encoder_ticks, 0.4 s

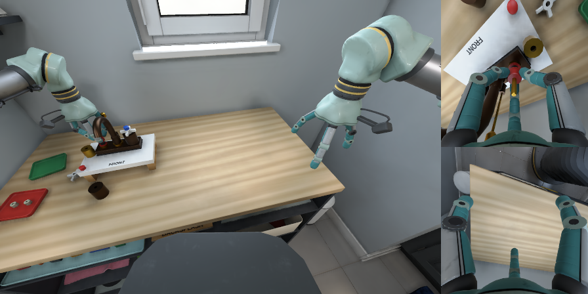R joints 105 54 -83 110 -123 133 100, 439 -282 202, 0 0 -100, 0 100 0, 142, tips 0 -82 147, 71 41 147, -71 41 147. L joints 106 52 -105 66 -114 111 74, 565 442 133, 1 -3 -100, -12 99 -3, 20, tips 0 18 146, 15 -9 147, -16 -9 146. Torso joints 310. Base. Camera 108 0 510, 72 -1 -69, -1 -100 0
3243,2661,1107,3297,644,3557,3183,142,0,-82,147,71,41,147,-71,41,147,3259,2636,849,2802,750,3308,2895,20,0,18,146,15,-9,147,-16,-9,146,310,0,0,2048

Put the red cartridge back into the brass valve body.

3244,2661,1107,3297,644,3557,3183,142,0,-82,147,71,41,147,-71,41,147,3241,2634,851,2802,750,3294,2902,5,0,9,142,3,-2,141,-5,-3,140,310,0,0,2048
